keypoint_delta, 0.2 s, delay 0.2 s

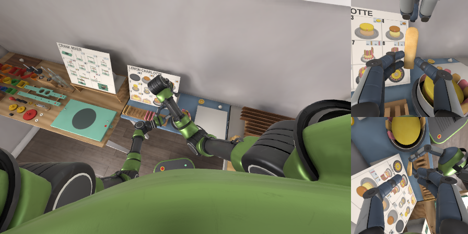R -51 682 440, 0 100 0, -47 0 -88, 32, tips 0 -25 145, 12 24 147, -12 24 147. L -58 769 428, 49 2 87, 87 0 -49, 19, tips 0 18 145, 12 -18 147, -12 -18 146. Base. Camera 933, 0 91 42, 100 0 0

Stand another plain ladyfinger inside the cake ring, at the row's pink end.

R500500499498499496503499504t500500500i500500500m500500500 L501500502488499507514499493t500494498i500505499m500504499 B500500500
